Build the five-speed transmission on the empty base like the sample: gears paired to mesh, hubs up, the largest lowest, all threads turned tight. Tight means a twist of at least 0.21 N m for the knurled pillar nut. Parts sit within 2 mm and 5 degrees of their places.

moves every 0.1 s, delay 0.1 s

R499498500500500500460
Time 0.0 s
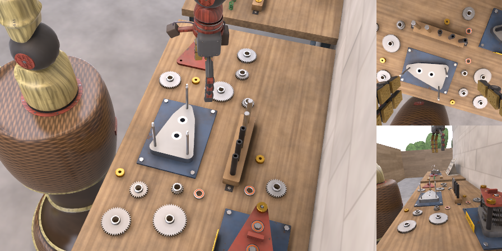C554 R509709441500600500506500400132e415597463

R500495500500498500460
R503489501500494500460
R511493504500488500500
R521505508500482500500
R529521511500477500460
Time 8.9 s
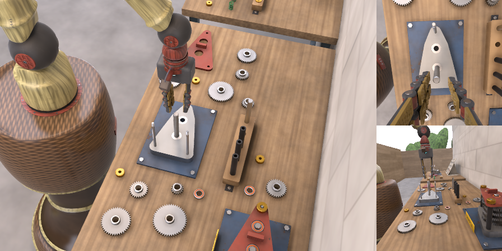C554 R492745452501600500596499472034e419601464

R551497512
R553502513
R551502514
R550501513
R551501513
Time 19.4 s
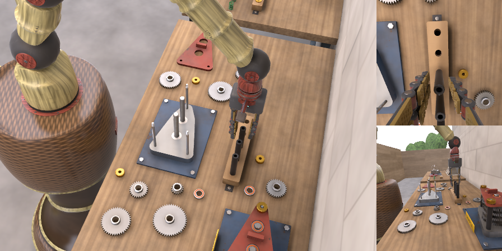C554 R538765441500600500596500472036e463623455

hold
hold
hold
R499499500
hold
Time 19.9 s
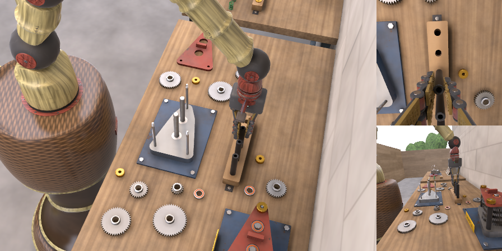C554 R538765441500600500596500472016e463623455

hold
R499492500
R498484501
R498474501
R495469503
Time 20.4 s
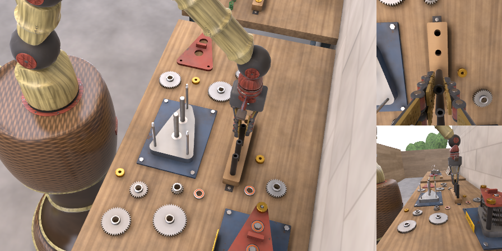C554 R538761441500600500596500472015e461621456

R486464511
R477464521
R469469528
R464475532
R462479533
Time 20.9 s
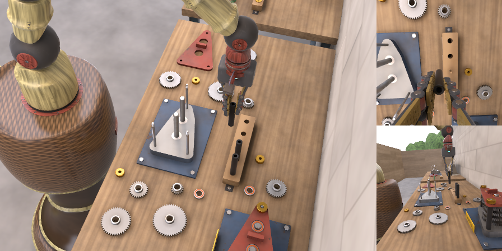C554 R528745450501600499596499472015e447611460

R463479533
R463479533
R462479533
R463480532
R465481530
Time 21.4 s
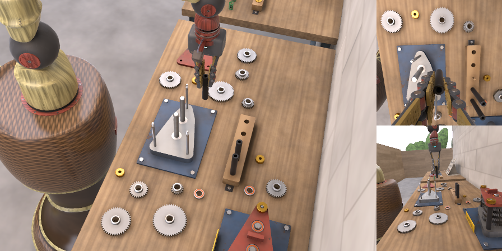C554 R508735467501600499596499472015e427602467

R470487526
R476494520
R485503512
R493507504
R498506500
